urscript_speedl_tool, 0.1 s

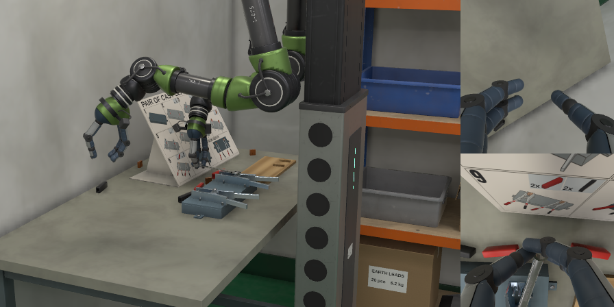R -103 683 2232, 1 100 -6, 31 5 95, 0, tips 0 -10 142, 12 -8 138, -12 16 147. L -328 528 1818, -25 97 5, -86 -20 -47, 34, tips 0 26 146, 12 -25 147, -12 -25 147. Base. Camera 1549, 0 28 96, 100 0 0

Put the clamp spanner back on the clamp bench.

speedl(in_tool([-0.001, 0.006, 0.000, 0.00, 0.02, 0.04]), a=5) # right
rq_move(255) # right
set_thumb([0.000, 0.000, 0.000]) # right
set_index([0.000, 0.000, 0.000]) # right
set_middle([0.000, 0.000, 0.000]) # right
speedl(in_tool([0.000, 0.000, 0.000, 0.00, 0.00, 0.00]), a=5) # left
rq_move(186) # left
set_thumb([0.000, 0.000, 0.000]) # left
set_index([0.000, 0.000, 0.000]) # left
set_middle([0.000, 0.000, 0.000]) # left
set_base([0.000, 0.000, 0.00])
